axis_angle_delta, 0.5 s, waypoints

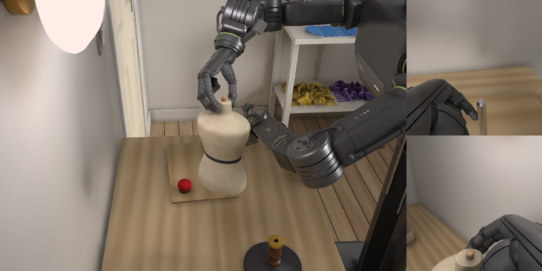R 526 223 427, -23 53 -82, 92 40 0, 22, tips 13 22 104, 20 55 106, 5 58 105, -9 36 47, -18 35 43. L 523 -52 101, 18 -54 -82, -95 -31 0, 16, tips 13 -19 105, 13 -58 105, 6 -37 62, -8 -33 55, -18 -33 50. Base. Camera 594 969 880, -3 -81 -58, -100 4 0

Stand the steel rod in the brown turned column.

right position: -0.1 0.0 0.0; rotation: -0.80 -0.48 -0.36 0.1; gripper: 0.7; thumb: 0.1 1.3 -0.4; index: -0.1 -0.8 -0.2; middle: 0.0 -0.5 -0.2; ring: 0.0 0.0 0.0; little: 0.1 0.0 0.1
left position: 0.1 -0.2 -0.3; rotation: -0.70 -0.35 -0.63 0.5; gripper: 0.5; thumb: 0.0 -0.7 0.0; index: 0.1 0.9 0.0; middle: 0.0 0.0 0.0; ring: 0.0 -0.1 0.0; little: 0.0 0.0 0.0
base: 0.0 0.0 0.0
